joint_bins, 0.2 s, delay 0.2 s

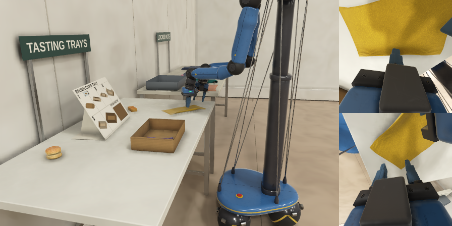R joints -30 -4 94 -9 -80 -71, 411 -65 63, 22 -6 -97, 96 21 20, 52. L joints -22 5 80 0 -76 -36, 463 56 45, 14 -6 -99, -85 -52 -9, 0. Torso joints 843. Base. Camera 37 1838 531, 29 -92 -28, -96 -29 -2

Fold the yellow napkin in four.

135 131 125 133 125 107 153 130 132 119 131 127 145 0 128 128 128 128
